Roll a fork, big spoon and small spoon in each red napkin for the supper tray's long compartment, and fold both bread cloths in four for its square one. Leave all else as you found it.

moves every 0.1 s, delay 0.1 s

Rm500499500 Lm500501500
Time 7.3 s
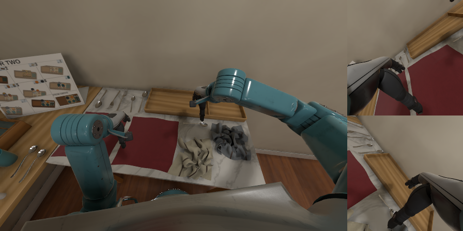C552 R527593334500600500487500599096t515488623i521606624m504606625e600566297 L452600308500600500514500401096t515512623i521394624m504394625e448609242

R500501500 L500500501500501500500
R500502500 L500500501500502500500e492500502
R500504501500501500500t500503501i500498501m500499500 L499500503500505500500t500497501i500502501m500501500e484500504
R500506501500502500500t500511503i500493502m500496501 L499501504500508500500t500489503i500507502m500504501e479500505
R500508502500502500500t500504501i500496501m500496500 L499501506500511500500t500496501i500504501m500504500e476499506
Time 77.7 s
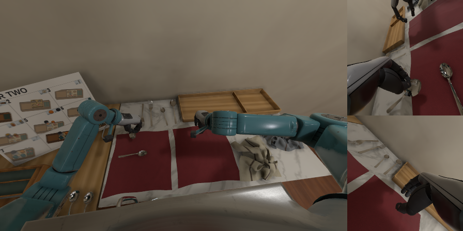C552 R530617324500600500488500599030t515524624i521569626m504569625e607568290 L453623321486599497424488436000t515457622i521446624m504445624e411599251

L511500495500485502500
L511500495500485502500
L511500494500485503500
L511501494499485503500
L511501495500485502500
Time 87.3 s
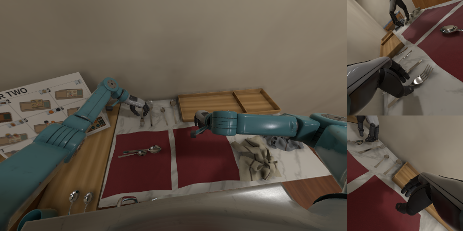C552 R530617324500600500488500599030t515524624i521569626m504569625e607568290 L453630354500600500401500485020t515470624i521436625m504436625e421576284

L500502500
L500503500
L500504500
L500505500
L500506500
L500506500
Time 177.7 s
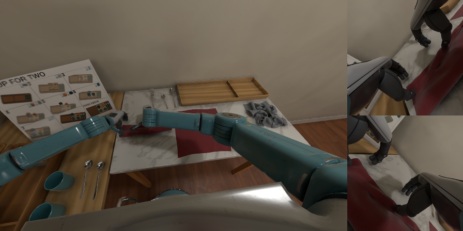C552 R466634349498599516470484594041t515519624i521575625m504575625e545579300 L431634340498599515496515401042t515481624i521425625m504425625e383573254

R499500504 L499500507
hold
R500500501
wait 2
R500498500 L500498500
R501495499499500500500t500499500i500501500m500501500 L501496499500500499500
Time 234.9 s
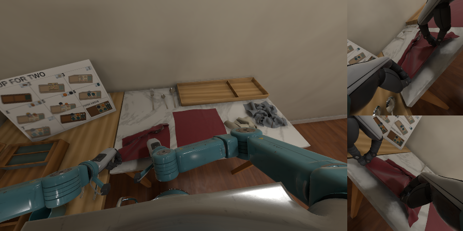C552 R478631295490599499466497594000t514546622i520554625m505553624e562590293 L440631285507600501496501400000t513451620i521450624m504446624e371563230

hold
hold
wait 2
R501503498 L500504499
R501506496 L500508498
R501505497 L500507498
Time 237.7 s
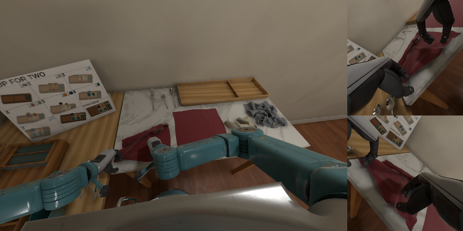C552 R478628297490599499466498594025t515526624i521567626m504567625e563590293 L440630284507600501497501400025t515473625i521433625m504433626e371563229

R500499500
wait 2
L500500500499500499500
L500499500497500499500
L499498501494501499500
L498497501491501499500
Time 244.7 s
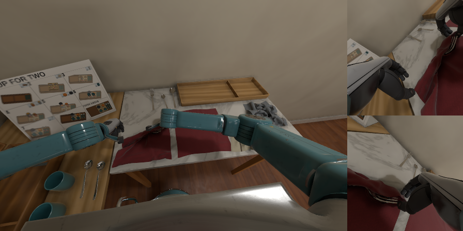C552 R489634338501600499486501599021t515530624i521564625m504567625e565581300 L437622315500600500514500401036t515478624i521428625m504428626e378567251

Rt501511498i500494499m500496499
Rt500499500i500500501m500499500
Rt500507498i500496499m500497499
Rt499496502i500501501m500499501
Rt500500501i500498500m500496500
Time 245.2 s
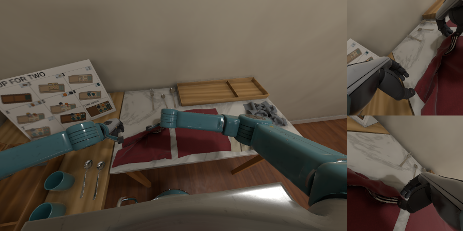C552 R489634338501600499486501599012t515535623i521561625m504563624e565581300 L437622315500600500514500401036t515478624i521428625m504428626e378567251

Rt500498501i500501501m500501501
R500500499t501510497i500493498m500497499
Rt500503500i500496500m500496500
R500500500t500502501i500496500
Ri500498501m500496501
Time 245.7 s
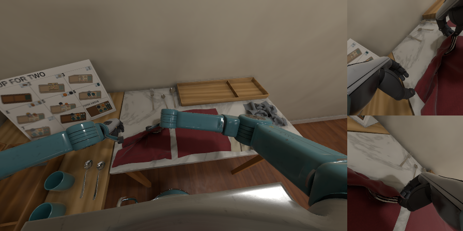C552 R489634338501600499486501599005t516538623i521557625m504560625e565582300 L437622315500600500514500401036t515478624i521428625m504428626e378567251

Rt500502501i500496501m500496501
Rt500504500i500496500m500495500
Rt500505500i500494500m500494500
Rt500505500i500494499m500494500
Rt500506500i500493499m500494500
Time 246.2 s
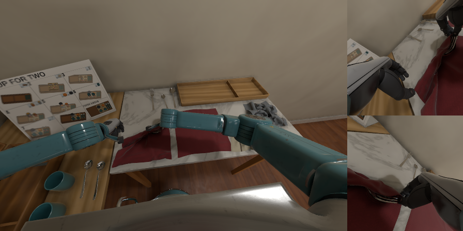C552 R489634338501600499486501599000t515539625i521553626m504553626e565582300 L437622315500600500514500401036t515478624i521428625m504428626e378567251

Rt500507499m500494499
Rt501510496i499492497m501497498
Rt502520492i498485494m501494496
Rt503529487i497479491m501491495
Rt503530487m501491495
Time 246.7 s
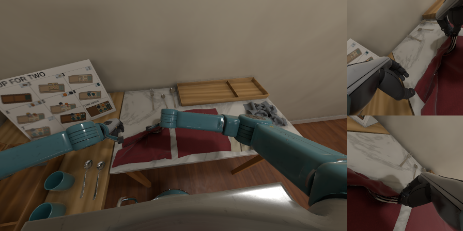C552 R489634338501600499486501599000t515540625i522551626m504549625e565582300 L437622315500600500514500401036t515478624i521428625m504428626e378567251

Rm501491495
Ri497480490
hold
hold
hold
R500499500
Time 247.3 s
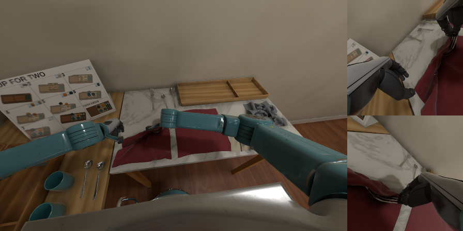C552 R489634338501600499486501599000t515540625i521551626m505548625e565582300 L437622315500600500514500401036t515478624i521428625m504428626e378567251

R500498500i497479490
R500496501
R500494501
R499492501
R499492501
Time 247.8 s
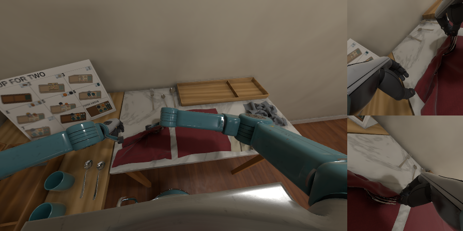C552 R489631339501600500486501599000t515540625i522551626m505548625e565581301 L437622315500600500514500401036t515478624i521428625m504428626e378567251

R499492501
R499491501
R499491501e500494505
R499491502
R500492502
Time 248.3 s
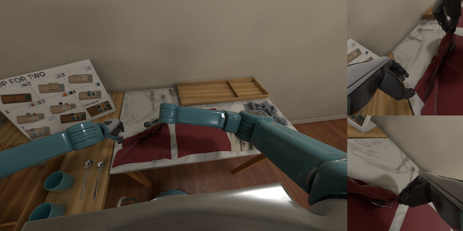C552 R489627339501600500486500599000t515540625i522551626m505548625e565579302 L437622315500600500514500401036t515478624i521428625m504428626e378567251

R499492502
R499492502
R499493502
R499495501
hold
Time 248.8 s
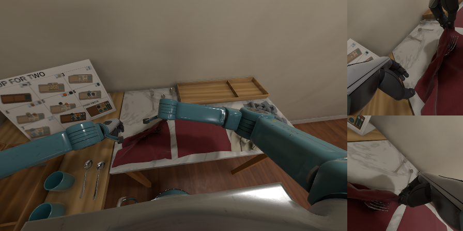C552 R488623340501600499486501599000t515540625i522551626m505548625e564577303 L437622315500600500514500401036t515478624i521428625m504428626e378567251

R500499500
hold
hold
R500500501
R499500502
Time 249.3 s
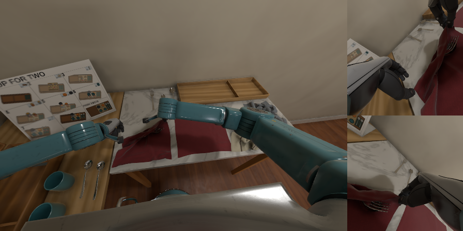C552 R488622340501600499486501599000t515540625i522551626m505548625e564577303 L437622315500600500514500401036t515478624i521428625m504428626e378567251

R499501504
R499503506
R498504507
R498504507
R498504508
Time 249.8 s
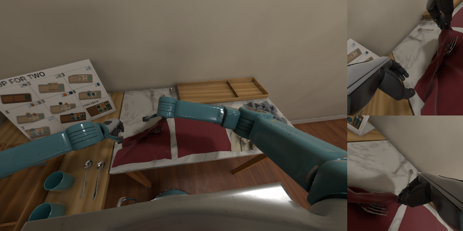C552 R487624343501600499486501599000t515540625i522551626m505548625e563577304 L437622315500600500514500401036t515478624i521428625m504428626e378567251

R498505507
R498506507
R499507506
R499506505
R499506505
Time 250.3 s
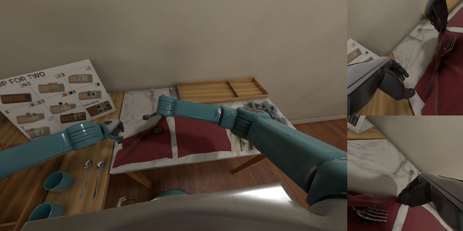C552 R487627347501600499486501599000t515540625i522551626m505548625e561577304 L437622315500600500514500401036t515478624i521428625m504428626e378567251

R499504504
R499502502
R500501501
hold
hold
hold
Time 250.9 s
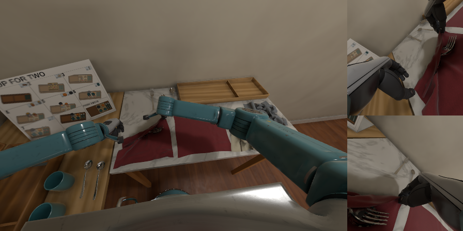C552 R486628348501600499486501599000t515540625i522551626m505548625e560577303 L437622315500600500514500401036t515478624i521428625m504428626e378567251

L500501499500499500500
L501502498500498500500t500499500m500501500
L502505496500496500500
L503507494500494500500e503504502
L503509492499493500500t500495499i500503499m500502499
L503509492499492500500t500498500i500502500m500502500
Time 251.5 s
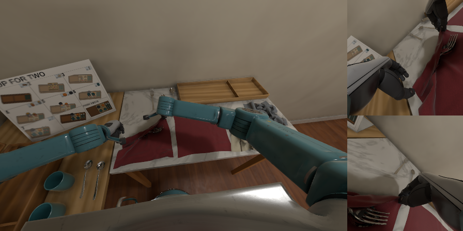C552 R486628348501600499486501599000t515540625i522551626m505548625e560577303 L437624314501600500519500402034t515478624i521428625m504428626e379569251

L503511491499492500500t500496499i500503499m500502499
L503511493500493500500t501491498i500506499m500504499
L502511495500495500500t500501500i500500501m500501500
L502510497500496500500i500498501m500499501
L501508498
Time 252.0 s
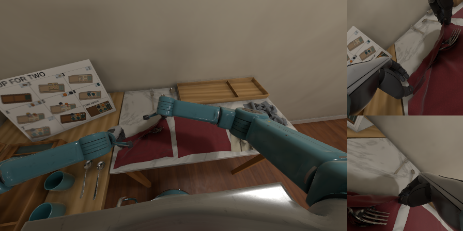C552 R486628348501600499486501599000t515540625i522551626m505548625e560577303 L439629310501600499532499405023t516470623i521434625m504432625e382573251

L500505499m500499500
L500505500
L500506500
L500506500
L500505500
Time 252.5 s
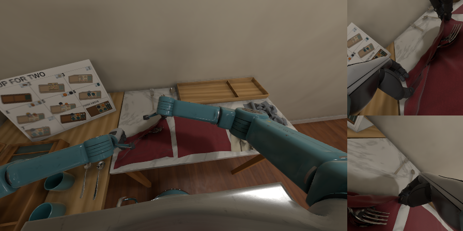C552 R486628348501600499486501599000t515540625i522551626m505548625e560577303 L439633309501600499533499406030t515475624i521430625m504431625e383575251

L500504500
L500503500
hold
L500501499499499500500
hold
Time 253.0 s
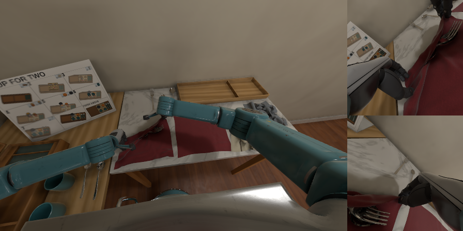C552 R486628348501600499486501599000t515540625i522551626m505548625e560577303 L439634310501600499533499406030t515475624i521431625m504431625e383576251

L500501500
Lt500501501
Lt500500501i500501500m500501500
L501501499t500494499i500504499m500502499
L501501498t501484496i500511498m500506499
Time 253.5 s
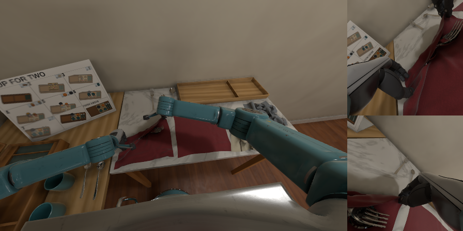C552 R486628348501600499486501599000t515540625i522551626m505548625e560577303 L439634309501600499534498406030t515475625i521431625m504431625e383576251

L501501498t502475491i500516495m500509497
L501500498t502484495i500511497m500506498
L501500498t500499500i500501500m500502500
L501500498t500504502
L501500498t500503502i500500501m500500501
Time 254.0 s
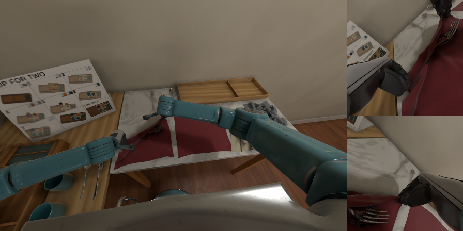C552 R486628348501600499486501599000t515540625i522551626m505548625e560577303 L439635308501600498534498406002t516457620i521443623m504439623e383576250

L501500497t500500501i500501500m500502500
Li500502500
L500500498t500498500i500502500m500502500
L500500498t500498500i500502500m500502500
Lt500498499
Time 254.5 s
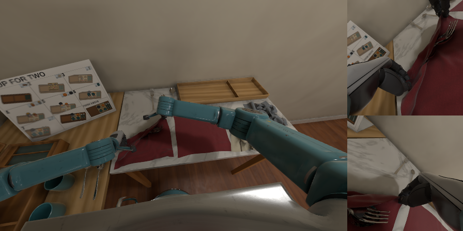C552 R486628348501600499486501599000t515540625i522551626m505548625e560577303 L440635307501600498534498406003t516459622i521443623m504440624e383576250

Lt500497499i500503499m500502500
hold
hold
L500499500m500501500
L500497500
L500495501
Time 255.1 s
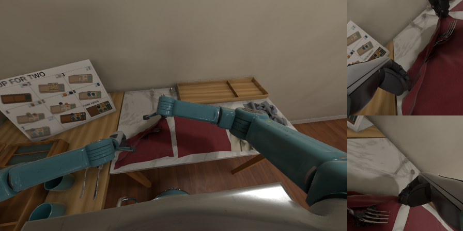C552 R486628348501600499486501599000t515540625i522551626m505548625e560577303 L440634307501600498534498406000t516458621i521444623m504443624e383576250

L500494501
L499494502
L499493503
L498493504
L498493505
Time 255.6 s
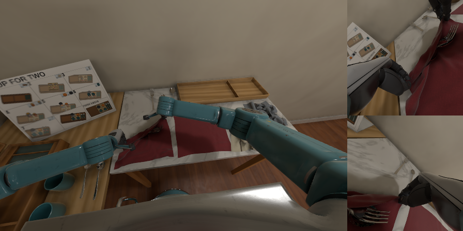C552 R486628348501600499486501599000t515540625i522551626m505548625e560577303 L440631308501600498534498406000t516458621i521444623m504443624e383575250

L498493505
L498493505
hold
hold
hold
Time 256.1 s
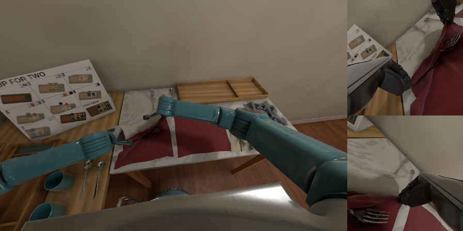C552 R486628348501600499486501599000t515540625i522551626m505548625e560577303 L439628310501600498534498406000t516458621i521444623m504443624e382574252

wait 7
L499499502500501500500
L499498503
L497497504501501500500e497494502
L496497506501502500500
L495496508501503500500
R501500500 L495495509501503500500
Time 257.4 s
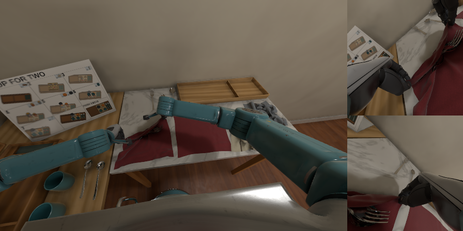C552 R486628348501600499486501599000t515540625i522551626m505548625e560577303 L438627312501600499532499405000t516458621i521444623m504443624e381572252

R501501500 L495496509501503500500
L495497510
L495498511500502500500
R501500500 L495499512500503500500
L495499512
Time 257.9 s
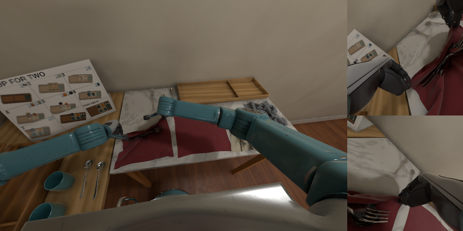C552 R487629348501600499486501599000t515540625i522551626m505548625e561577303 L435625317500600500528500404000t516458621i521444623m504443624e380570252

R501501500 L495500511501502500500
L496501511500502500500
L496501511500502500500
R501501501 L497501512500502500500
L497502511500502500500
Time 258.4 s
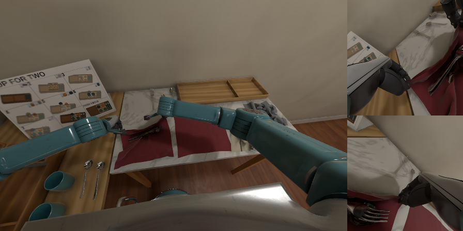C552 R487629348501600499486501599000t515540625i522551626m505548625e561577303 L432625323500600500524500403000t516458621i521444623m504443624e380569254

R500501500 L496503511500502500500
R500501500 L496503511501502500500
R500502500 L497503512501502500500
L497504512500502500500
R500502501 L498504512500502500500
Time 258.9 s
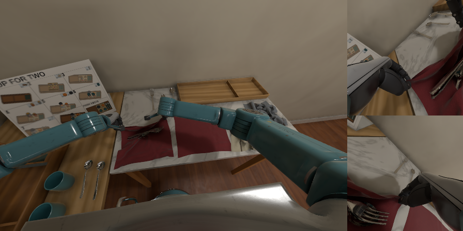C552 R487630348501600499486501599000t515540625i522551626m505548625e561578303 L430627330500600501520500402000t516458621i521444623m504443624e381569256

L498504511500502500500
R500501501 L498504511501503500500
R501501501 L498505511501503500500
R501502501 L499505510500502500500
L499504508500502500500e502497506
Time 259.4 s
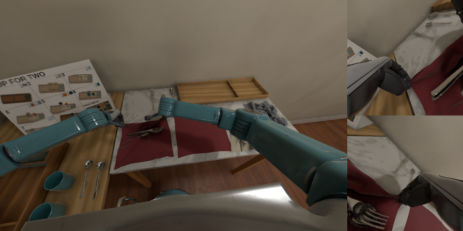C552 R487630349501600499486501599000t515540625i522551626m505548625e561578303 L429629335500600501516501401000t516458621i521444623m504443624e383569258

L499502506e501497504
R500501500 L498501504
hold
hold
hold
